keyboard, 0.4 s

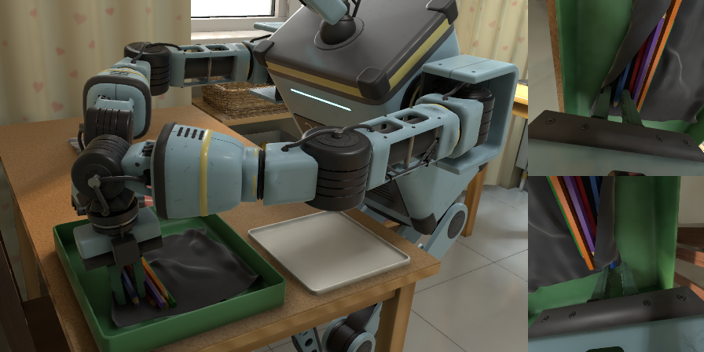R -248 487 792, -7 100 -5, -85 -8 -52, 18. L -178 484 657, 10 99 5, 87 -11 48, 19. Base. Camera 506, 2 40 92, 100 -5 0

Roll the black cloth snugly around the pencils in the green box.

L> d1 w1 x3
